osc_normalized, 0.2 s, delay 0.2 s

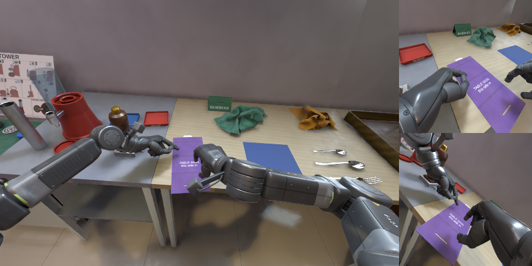R 469 -158 848, 34 11 -93, 94 3 34, 23, tips 15 21 124, 15 73 125, 6 44 74, -10 40 66, -21 39 59. L 562 -75 810, -41 -50 -76, -83 55 9, 0, tips 33 -78 95, 28 -107 124, 5 -40 64, -10 -37 59, -22 -37 54. Base. Camera 158 -31 1279, 71 -28 -65, -32 -94 5

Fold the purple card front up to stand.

[0.000, 0.075, 0.024, -0.040, -0.022, 0.035, 0.53, 0.000, 0.000, 0.000, 0.000, 0.000, 0.000, 0.000, 0.000, 0.000, 0.000, 0.000, 0.000, 0.000, 0.000, 0.000, 0.000, 0.000, 0.000, 0.000, 0.000, 0.000, 1.00, 0.000, 0.000, 0.000, 0.000, 0.000, 0.000, 0.000, 0.000, 0.000, 0.000, 0.000, 0.000, 0.000, 0.000, 0.000, 0.000, 0.000, 0.000]
